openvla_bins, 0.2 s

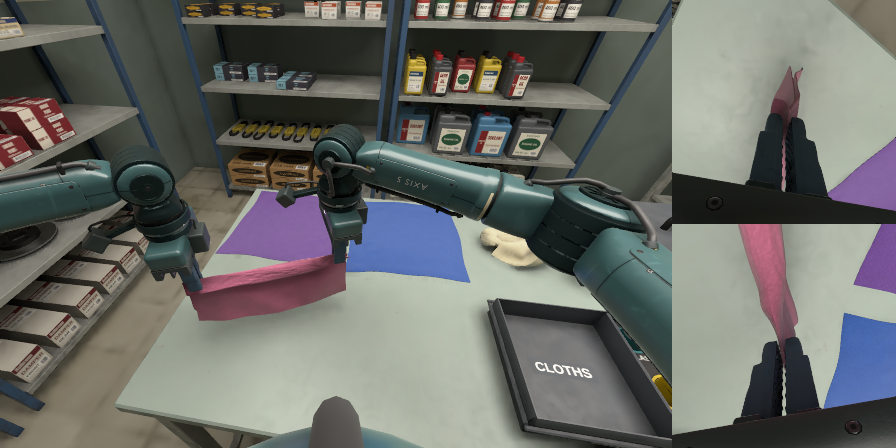R 5 57 539, 0 76 65, -24 -63 74, 5. L -242 98 493, -1 76 65, -24 -63 74, 5. Base. Head 0 40. Camera 547, 0 -77 -64

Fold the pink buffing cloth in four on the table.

129 123 134 128 111 114 9 136 135 119 128 111 115 10 128 128 128 128 128
